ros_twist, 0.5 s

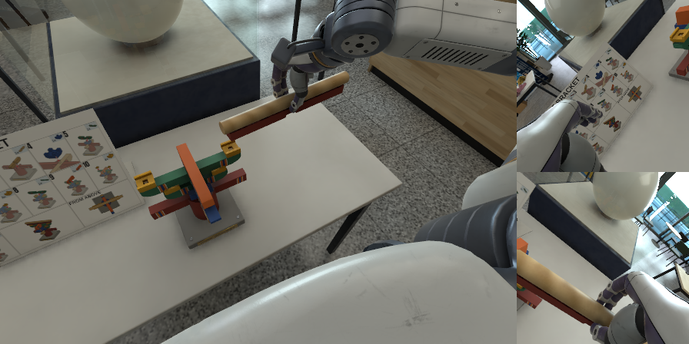R 450 -284 1098, 0 0 -100, 100 3 0, 18, tips 15 31 124, 24 64 125, 6 65 125, -10 43 56, -22 42 51. L 430 350 1044, 0 0 -100, -94 34 0, 96, tips 15 12 123, 21 -106 124, 4 -106 125, -13 -107 122, -28 -104 102. Base. Camera 114 -34 1436, 51 -27 -82, -47 -88 0

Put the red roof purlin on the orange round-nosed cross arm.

right_twist: {linear: {x: 0.028, y: 0.159, z: 0.165}, angular: {x: 0.00, y: -0.01, z: -0.02}}
right_gripper: {position: 0.004}
right_thumb: {thumb_x: 0.000, thumb_y: 0.000, thumb_z: 0.000}
right_index: {index_x: 0.000, index_y: 0.000, index_z: 0.000}
right_middle: {middle_x: 0.000, middle_y: 0.000, middle_z: 0.000}
right_ring: {ring_x: 0.000, ring_y: 0.000, ring_z: 0.000}
right_little: {little_x: 0.000, little_y: 0.000, little_z: 0.000}
left_twist: {linear: {x: 0.000, y: 0.000, z: 0.000}, angular: {x: 0.00, y: 0.00, z: 0.00}}
left_gripper: {position: 0.096}
left_thumb: {thumb_x: 0.000, thumb_y: 0.000, thumb_z: 0.000}
left_index: {index_x: 0.000, index_y: 0.000, index_z: 0.000}
left_middle: {middle_x: 0.000, middle_y: 0.000, middle_z: 0.000}
left_ring: {ring_x: 0.000, ring_y: 0.000, ring_z: 0.000}
left_little: {little_x: 0.000, little_y: 0.000, little_z: 0.000}
cmd_vel: {linear: {x: 0.000, y: 0.000}, angular: {z: 0.000}}
